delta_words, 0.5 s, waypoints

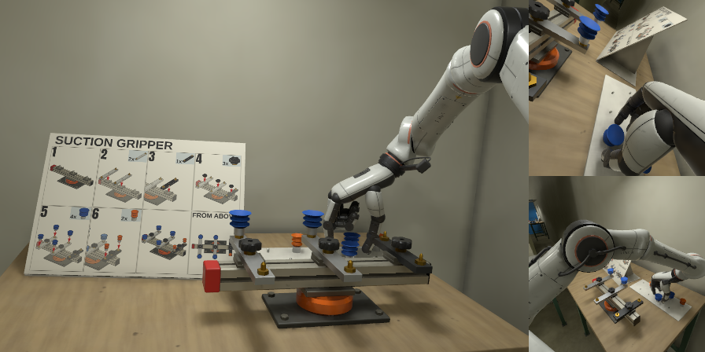R 217 316 1037, 0 100 -1, -100 0 4, 33, tips 21 29 176, 21 105 178, 9 62 105, -14 57 94, -31 55 84. Base. Camera 363, 1 16 99, 100 -6 0

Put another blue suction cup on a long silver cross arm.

R down 3 tipaway 0 close 12t500510500i500489500m500501500r500500499l500500500 B500500500
